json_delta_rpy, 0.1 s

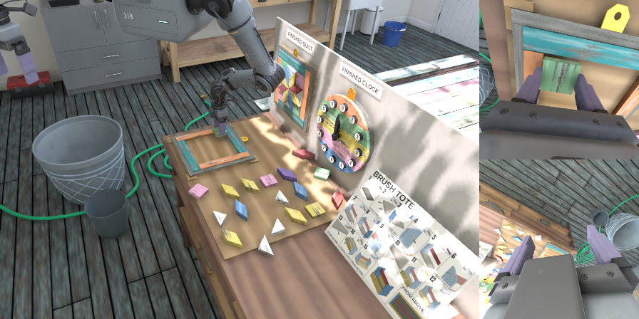R 529 -77 635, 0 0 -100, 0 -100 0, 94. L -200 101 68, 0 1 -100, 67 74 1, 56. Base. Camera 1057 757 1034, -71 -31 -63, -41 91 1

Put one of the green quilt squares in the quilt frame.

{"left": {"grip": 0.47}}
